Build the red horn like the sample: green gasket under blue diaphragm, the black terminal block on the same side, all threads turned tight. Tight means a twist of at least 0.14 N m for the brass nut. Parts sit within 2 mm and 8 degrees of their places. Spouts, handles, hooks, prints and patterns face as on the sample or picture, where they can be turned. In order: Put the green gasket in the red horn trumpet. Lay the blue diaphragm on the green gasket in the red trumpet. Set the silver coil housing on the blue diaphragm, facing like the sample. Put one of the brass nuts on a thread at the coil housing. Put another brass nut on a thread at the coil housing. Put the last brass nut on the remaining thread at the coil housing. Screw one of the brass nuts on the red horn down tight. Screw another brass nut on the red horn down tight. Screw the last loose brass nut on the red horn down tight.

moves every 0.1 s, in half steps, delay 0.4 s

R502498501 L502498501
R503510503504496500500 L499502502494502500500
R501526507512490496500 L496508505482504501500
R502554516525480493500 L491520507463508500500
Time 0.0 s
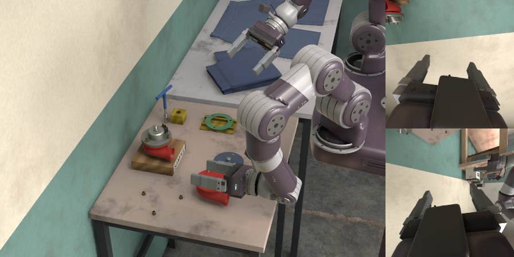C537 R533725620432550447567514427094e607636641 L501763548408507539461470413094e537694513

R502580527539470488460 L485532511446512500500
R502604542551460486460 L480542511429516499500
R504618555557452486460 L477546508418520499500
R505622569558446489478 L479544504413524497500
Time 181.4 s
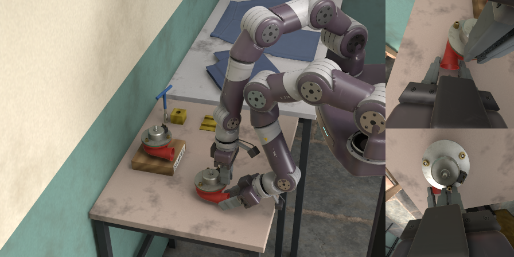C537 R522809592500600500524500597014e544686602 L518821582426561527535500594046e545720577

hold
R503500499500500500500
hold
hold
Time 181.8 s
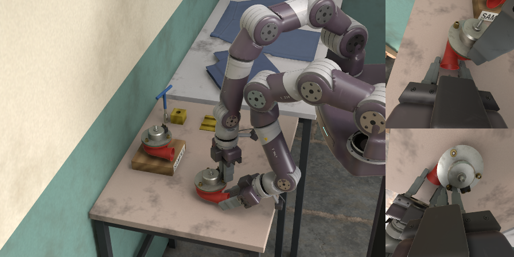C537 R521809594500600499451501587014e544686604 L518821582426561527535500594046e545720577

R502498494500550500486
R504498491500598500500
R503498488500620500500
R501498487500624500500
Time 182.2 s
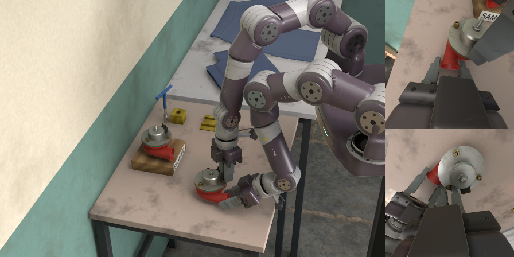C537 R521809594500600500448501586014e544686604 L518821582426561527535500594046e545720577

R498498488500624500500
R496498490500624500500
R493498491499624502500
R494498493499608502510
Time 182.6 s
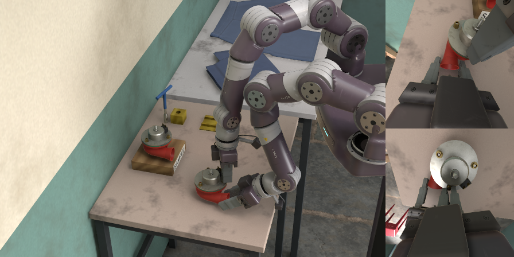C537 R522809592500600500501500600009e544686603 L518821582426561528535500594046e545720577

R499498497499526502505
R507498503500436500500
R510500506500386500500
R510500508500376500500
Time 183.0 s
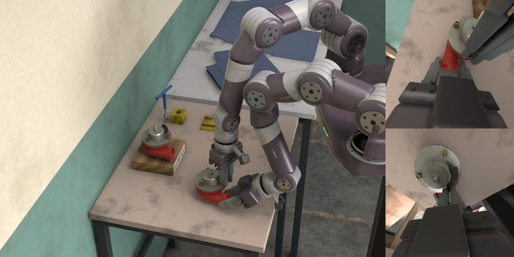C537 R521809590500600500579500562008e544687602 L518821582426561528535500594046e545720577

R506498511500374500500
R504498510500376500500
R500498511500376500500
R501498509500394500487
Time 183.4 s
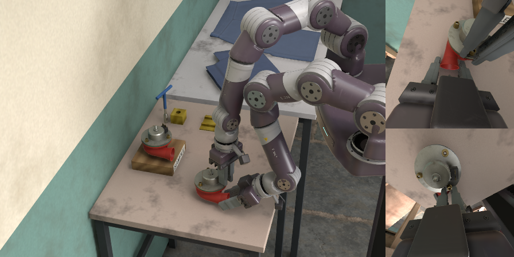C537 R521809591500600500564500577013e544687602 L518821582426561527535500594046e545720577

R502498501500476500500
R504498495500564500500
R504498491500612500500
R503498488500624500500
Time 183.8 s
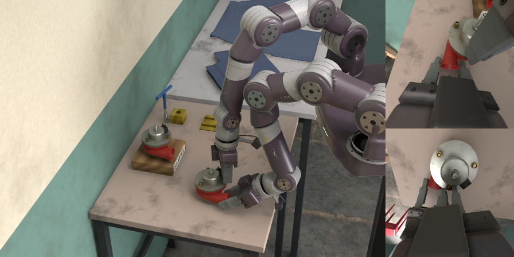C537 R521809593500600500479500598013e544686603 L518821582426561527535500594046e545720577

R500498489500624500500
R497498490498624499500
R495498491498624499500
R495498491498608499510
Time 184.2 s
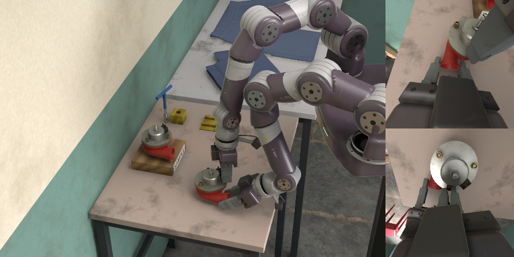C537 R521809592500600500501500600009e544686603 L518821582426561527535500594046e545720577

R500498496500526500504
R506498502500434500500
R510498506500386500500
R510498508499378502500
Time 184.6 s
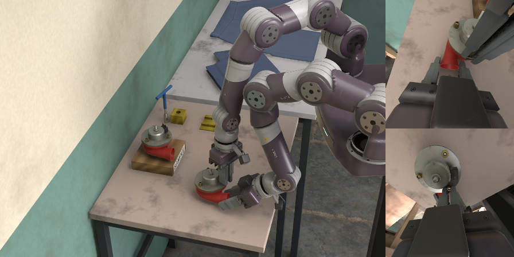C537 R521809591500600500579500562009e544687602 L518821582426561528535500594046e545720577

R506500511499374502500
R504500512500376500500
R500498511502374501500
R499498508502392501487
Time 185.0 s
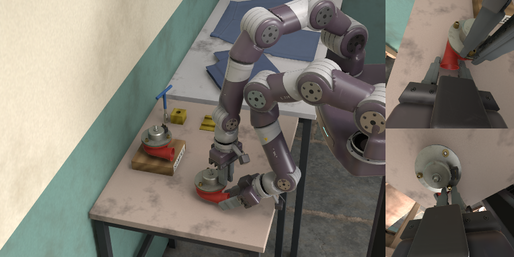C537 R521809591500600500563500577013e544686602 L518821582426561527535500594046e545720577

R502498501500476500500
R505498493501566498500
R504498491500612500500
R503498488500622500500
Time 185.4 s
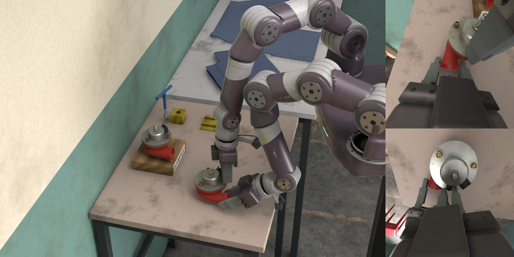C537 R521809593500600499479501598013e544686603 L518821582426561527535500594046e545720577

R500498489498624499500
R498498488498624499500
R496498490498624499500
R495498491500608500510
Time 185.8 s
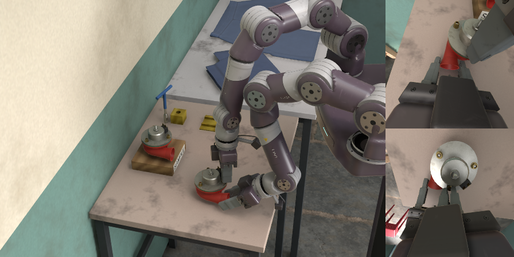C537 R521809592500600500501500600008e544686603 L518821582426561528535500594046e545720577

R500498496497526501505
R506498500497436501500
R510498506500386500500
R509498510500376500500
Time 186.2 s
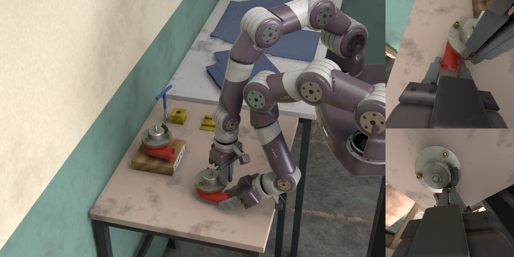C537 R521809591500600500579500562008e544687602 L518821582426561528535500594046e545720577

R506500511500376500500
R503500510500376500500
R501498509502376501500
R501498509502392501487
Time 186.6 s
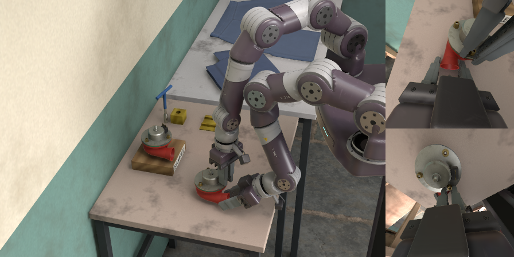C537 R521809591500600500563500578013e544686602 L518821582426561527535500594046e545720577

R501498503500474500500
R504498495500566500500
R504498491500614500500
R501498487500624500500
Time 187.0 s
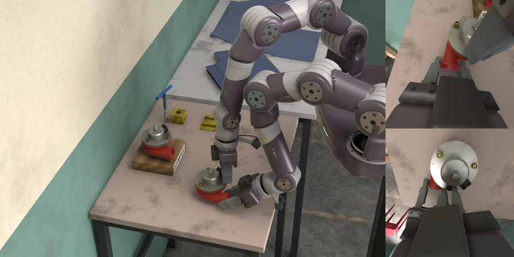C537 R521809593500600500479500598013e544686603 L518821582426561527535500594046e545720577

R498498488498624499500
R496498490498624499500
R496498490497624501500
R495498491499608502510
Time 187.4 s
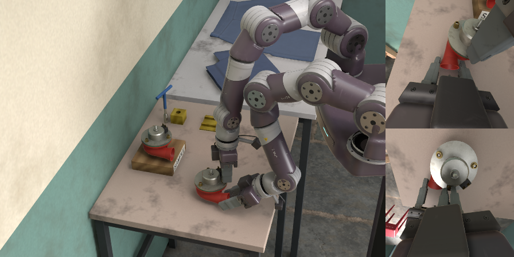C537 R522809592500600500501500600008e544686603 L518821582426561528535500594046e545720577

R500498496499526502505
R506498500497434501500
R510498506498386499500
R509498510500378500500
